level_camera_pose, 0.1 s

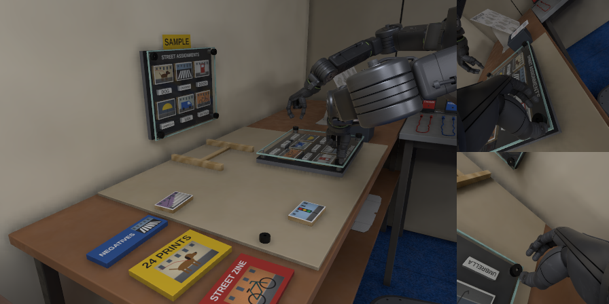R 260 293 1278, 0 100 0, -78 0 63, 26, tips 12 20 104, 20 58 105, 5 59 105, -8 34 55, -18 33 50. L 318 330 901, 1 100 1, -30 1 -95, 34, tips 12 -15 105, 20 -62 106, 5 -61 106, -8 -34 55, -18 -33 49. Base. Camera 394, -1 32 95, 100 2 0
R565573569500600500422500563026t500500500i500500500m500500500r500500500l500500500 L579582475501600501470501405034t500500500i500500500m500500500r500500500l500500500 B500500500

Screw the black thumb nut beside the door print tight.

L578583474500600501485501401027t501493499i500504499m500503499l501501501
